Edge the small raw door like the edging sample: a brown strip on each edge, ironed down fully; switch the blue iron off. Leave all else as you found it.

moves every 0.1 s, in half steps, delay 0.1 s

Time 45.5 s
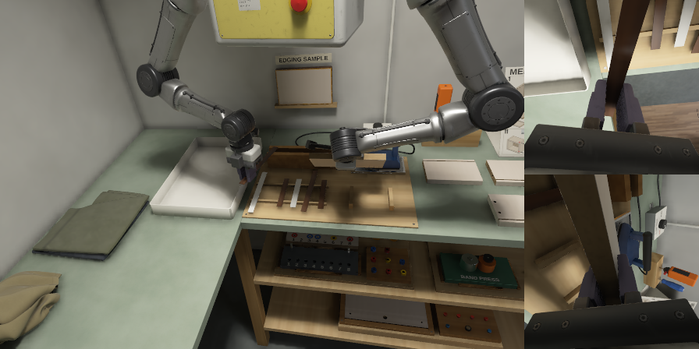C535 R542651487515575564517434573018e612597442 L468660481500600500586500448017e406590529

R452456563463500508500
R452468574465500509500
R452478584467500509500
R454486592471500506500
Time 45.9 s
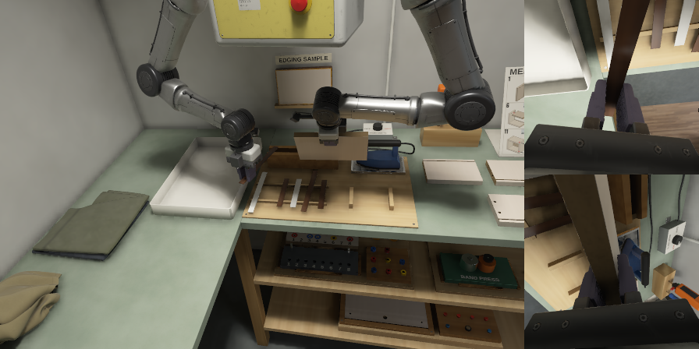C535 R532643501510591541520458588018e603602456 L468660481500600500585500448017e406590529

R455490594471500506500
R455490594471500508500
R456488591473500508500
R456488589473500506500
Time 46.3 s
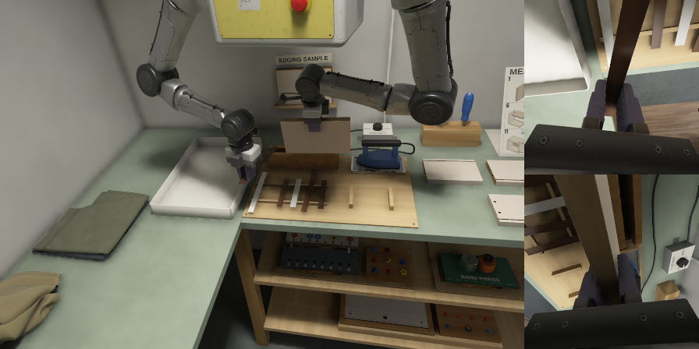C535 R523642520505598520522480596018e590605474 L468660481500600500586500448017e406590529

R459488584475500505500
R468490568481500506500e453488569
R479492543487502505500
R490496521
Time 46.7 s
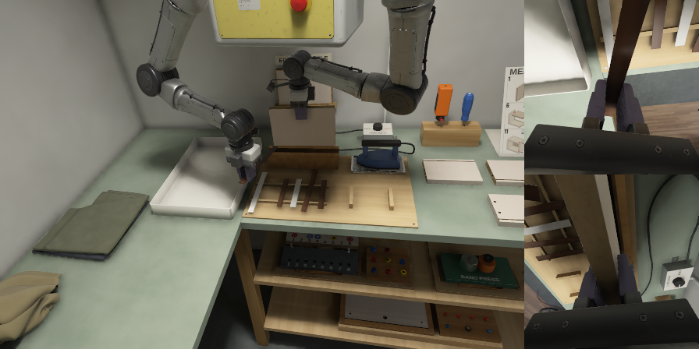C535 R515640536501600503522497597018e580603488 L468660481500600500586500448017e406590529

R497496507498500500500
hold
hold
R500506500
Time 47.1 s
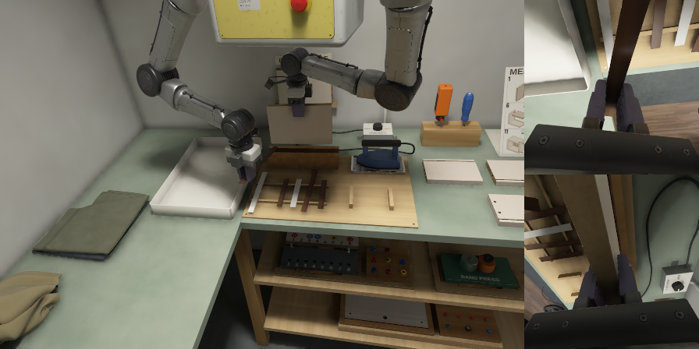C535 R514640538500600501522499597018e579603489 L468660481500600500586500448017e406590529

R500516498
R502530498
R502538498
R502540500
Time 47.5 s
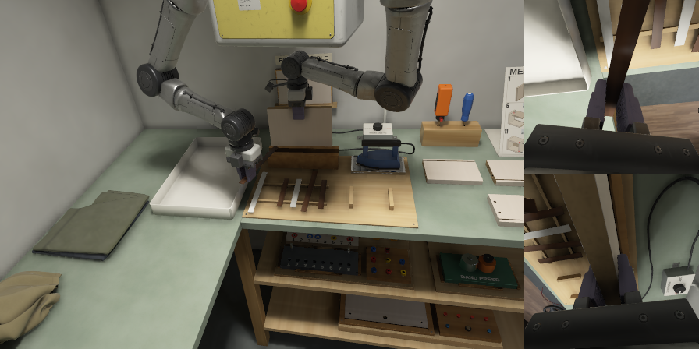C535 R514645537500600501522499597018e579604487 L468660481500600500586500448017e406590529

R502538500
R502538500
R500540500
R498542500
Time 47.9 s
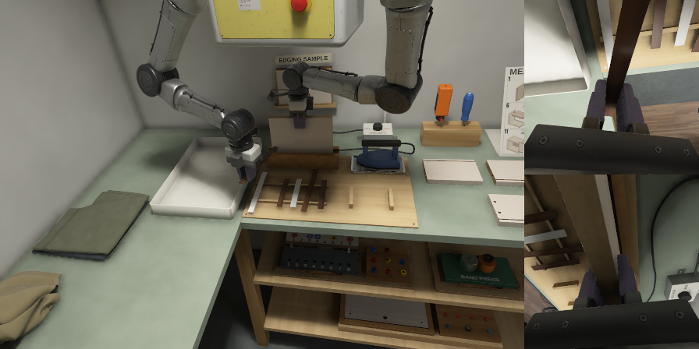C535 R515653537500600501522499597018e578604486 L468660481500600500586500448017e406590529

R500540500
R500532500
R500524500
R500514502
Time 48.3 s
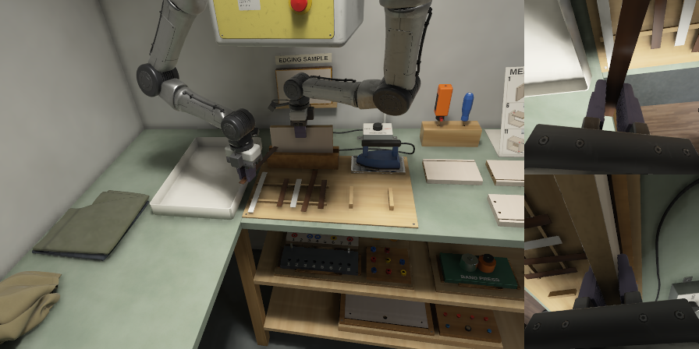C535 R514662537500600501522499597018e577605485 L468660481500600500586500448017e406590529

R500506502
hold
hold
R500504500500500498532
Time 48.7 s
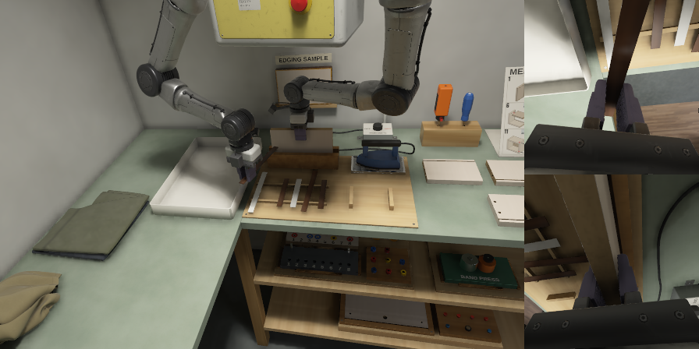C535 R514663537500600500522500597018e576605485 L468660481500600500586500448017e406590529

hold
hold
hold
hold
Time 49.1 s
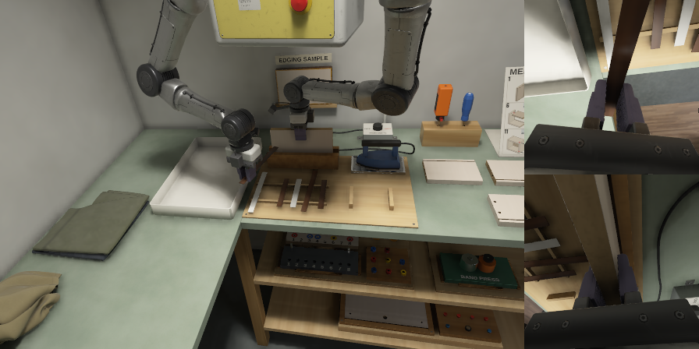C535 R514663537500600500522500597026e576605485 L468660481500600500586500448017e406590529

R500500500500500500500 L500500500
hold
R502500500
R502498500 L500500502
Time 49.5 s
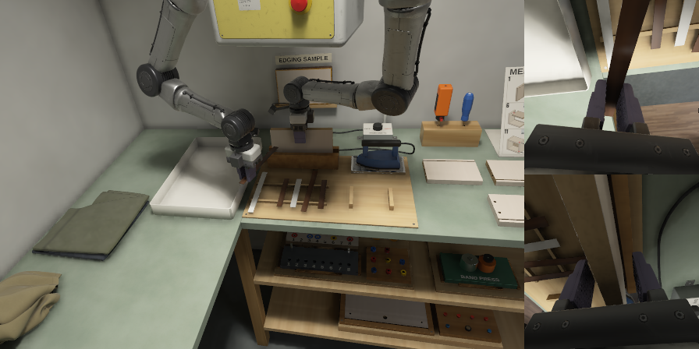C535 R514663537500600500522500597050e576605485 L468660481500600500586500448017e406590529

R500484500 L506496509500508500500
R502464500 L513490522500520500500
R512444497500500502500 L523480540500536500500
R529434494501500504500 L532474555500550500500e529496559
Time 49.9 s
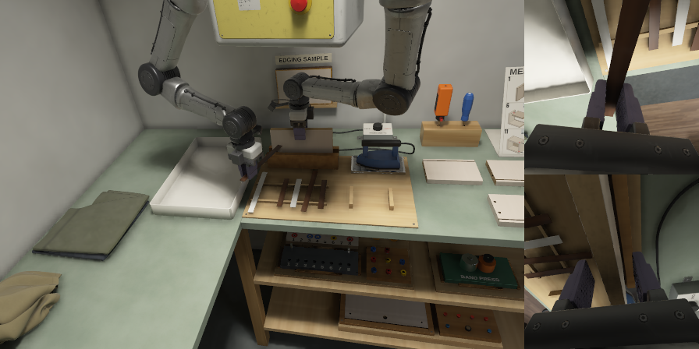C535 R515657537500600500522500597050e578604485 L470658485500600500578500437017e408590533

R562448485502500510500 L538470561500558500500e538494572
R593472478503500516500 L541468567500562500500
R618490469504500520500 L543472575500562500500
R626498467505500522500 L541476585500562502500
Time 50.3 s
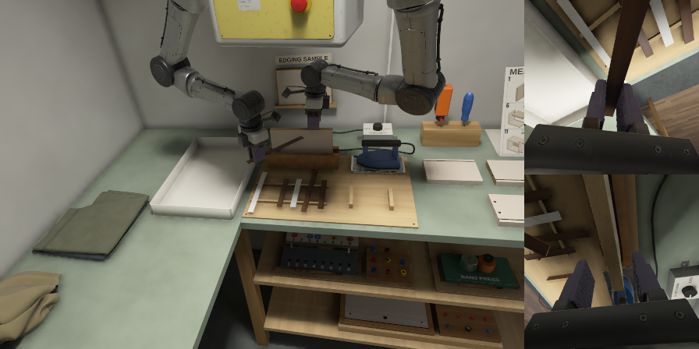C535 R532649533490599503522499597050e597602476 L478651499500600500544500410017e415587548

R628500469505500522500 L538480600500562502500e539460588
R628500469505500522500 L537484609500562500500e538448590
R626504469504500520500 L536486611500562500500e534442585
R624514469504500518500 L534488603500556500500e530444571
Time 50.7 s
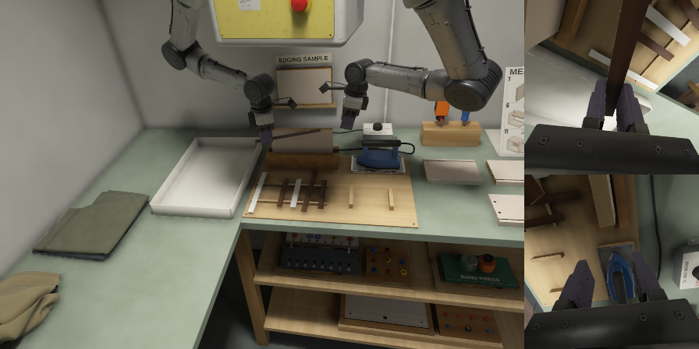C535 R559649526475597506522499597050e620593460 L486648521500600500501500400017e423577566

R617530471503498514500 L527490580500544500500
R605542474502500510500 L518494554500530500500
R577540479501500506500 L507496525
R552530485501500504500 L502498508502504500500
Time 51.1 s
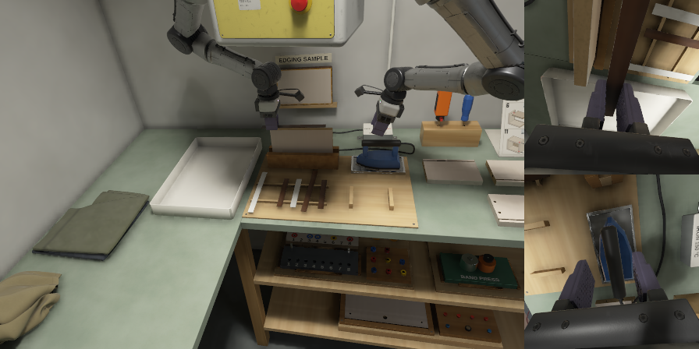C535 R580656521468594508522499598050e630584450 L490646533500600500478500402017e426571574

R525516493 L500500500
hold
hold
hold
R497510503 L506504509
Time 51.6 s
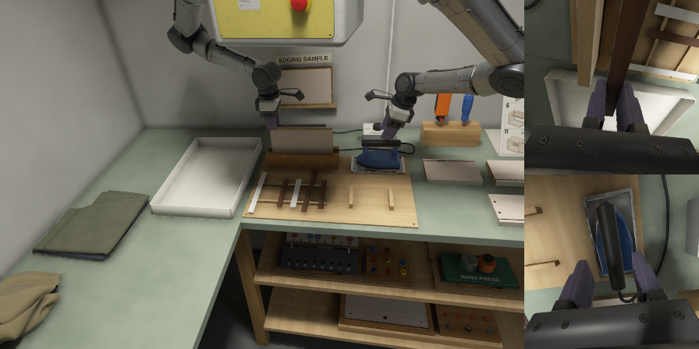C535 R583658520467594508522499598050e631583449 L490646533500600501478501402017e426571574

R493520504 L514510519
R487534505 L524518534
R482544504498502500500 L529524539
R482548504 L522524534
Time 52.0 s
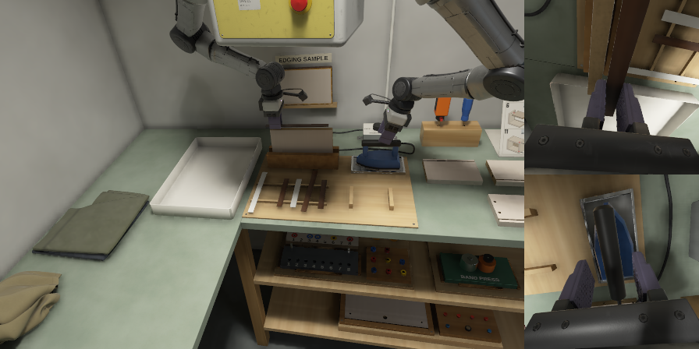C535 R581665521467594508522500597050e628586451 L495650539500600500478500402017e429571575

R485544505 L513522522
R488534503 L506518509
R492522500 L503514503
R496510501
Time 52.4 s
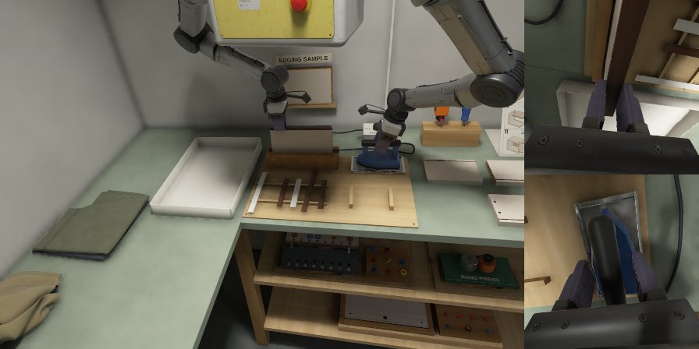C535 R579672521467594507523500597050e624590453 L496654542500600500478500402017e431572575

hold
hold
L500500500498500500500
hold
L500500500
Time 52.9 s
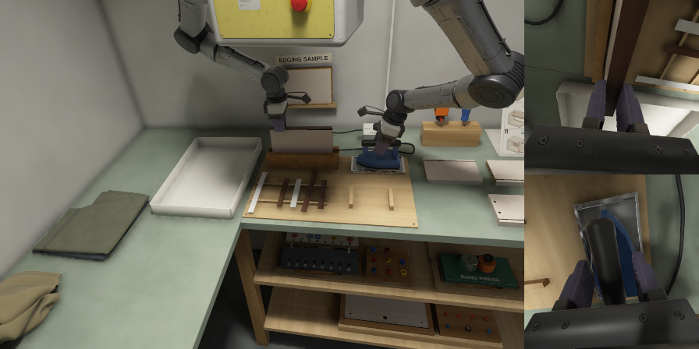C535 R578673522467594507523500597050e623590453 L496654542500600500478500403017e431572575

hold
R500500500500500500460 L500500498500500500517
R500500500500500500460
R500500500500500500460 L500500500
R500500500500500500460
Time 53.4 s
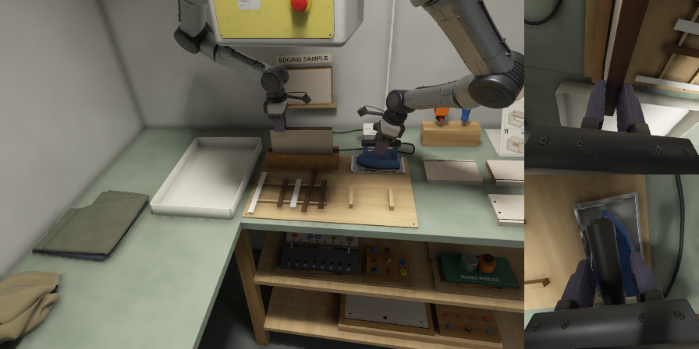C535 R578673522467594507523500597037e623590453 L496654542500600500478500403027e431572575

R500500500500500500463
hold
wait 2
L500498500
R500490500 L500490498
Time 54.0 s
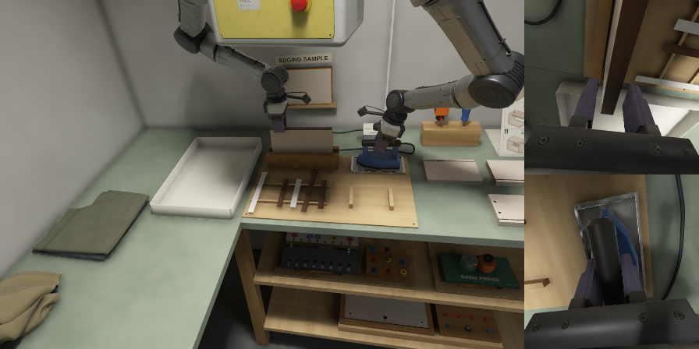C535 R578673522467594507523500597025e623590453 L496654542500600500478500403034e431572575

R500476500 L497480495499502496500
R498450502 L488470480495506485500e465480501
R497428505 L476468462490512471500e437472491
R491406506 L463472440485516456500e406468473
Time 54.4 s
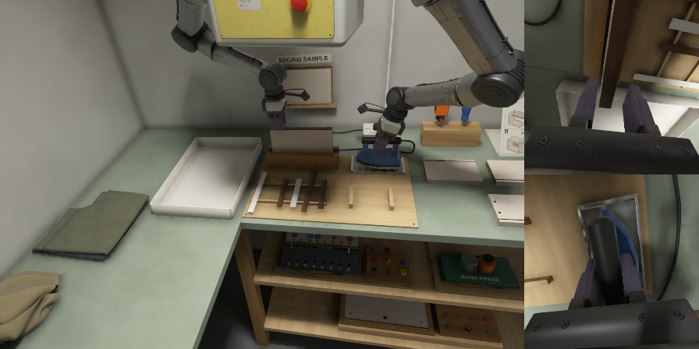C535 R578666522467594507523500597025e627587452 L495649539507600497475499403034e424568575

R485396507 L455476426480520447500
R479394509 L452476420480522443500
R471398510 L455476426480522445500
R460408513 L465480440483518457500
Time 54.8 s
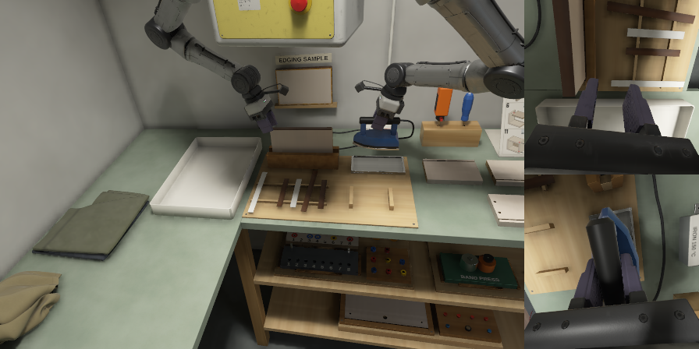C535 R575646523467594507523501597025e631583452 L486644524541589481461499408034e403561566

R452424514 L476488462488512472500
R454446514 L490494482495506485500
R467466509 L496498493
R482482504
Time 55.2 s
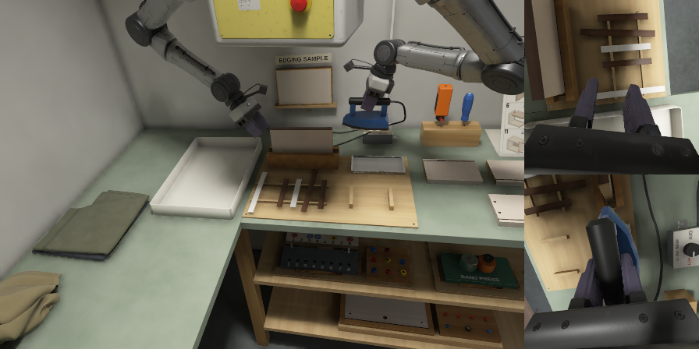C535 R565632525467594507523500597025e630585457 L481641517554579472454500411034e398558562

R495492503
hold
hold
hold
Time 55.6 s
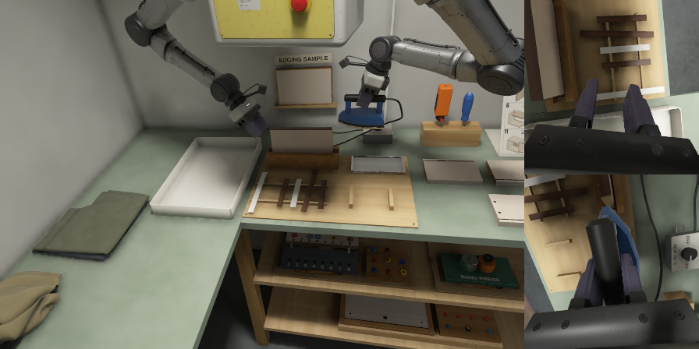C535 R564631526467594507523500597025e629585458 L481641517554579472454500411034e398558562

R484496503
R461498510
R424498518
R397498524
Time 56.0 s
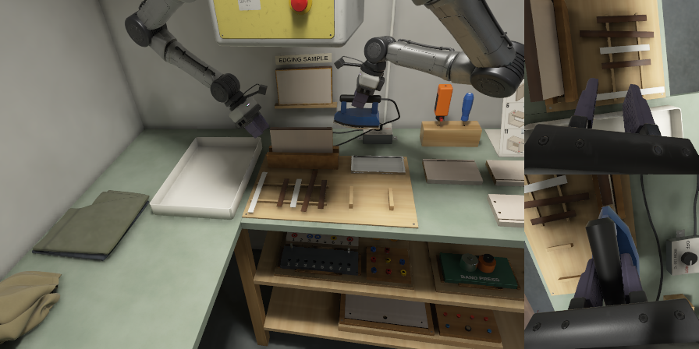C535 R556631528467594507523500597025e624589462 L482642517554579472454500411034e398558562

R381498527498498502500
R379498528
R393502525498500500500
R410506519
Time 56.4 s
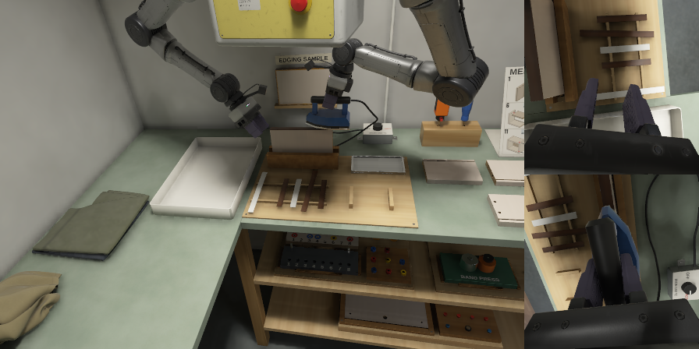C535 R532632533467594506522502597025e607598475 L481642517554579472454500411034e398558562

R445514512
R473518506
R494516501
R498510500
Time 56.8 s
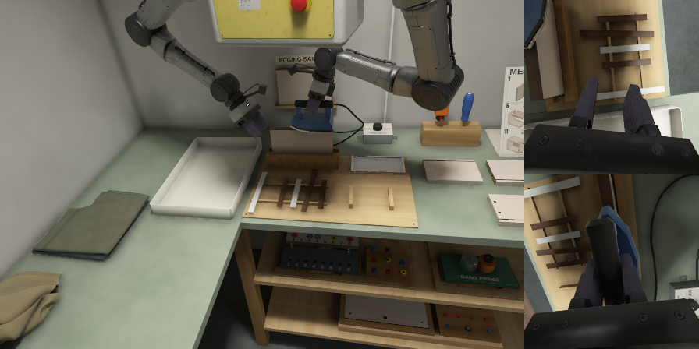C535 R524636535467594506523502597025e600601478 L482642517554579472454500411034e398558562

R500506500500500502500
hold
R502504500
hold
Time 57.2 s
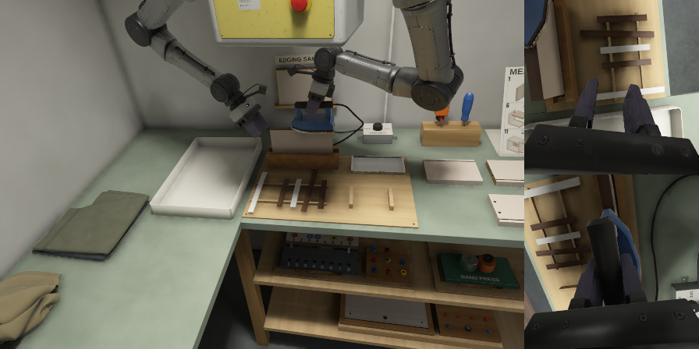C535 R524636535466594506523502597025e600601478 L481642517554579472454500411034e398558562

hold
hold
hold
hold
